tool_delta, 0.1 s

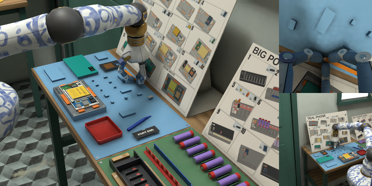R -13 708 1204, 0 100 1, -49 -1 87, 15, tips 0 -15 132, 13 7 133, -13 8 133. Base. Camera 717, 0 53 85, 100 0 0

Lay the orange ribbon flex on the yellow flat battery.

R500500501500501500498t500502500i499500500m501498500 B500500500
